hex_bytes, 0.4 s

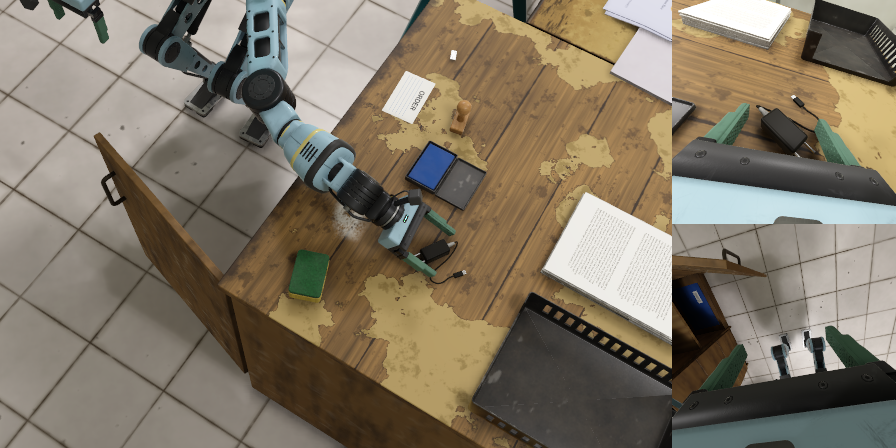R -502 1326 1143, 0 100 0, -85 0 53, 110. L 256 1445 676, 79 48 -38, -44 1 -90, 92. Camera 2216, 3 89 45, 100 -3 0

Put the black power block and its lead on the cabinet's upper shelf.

8008018008008008000007C181284A7FA7F87F986E
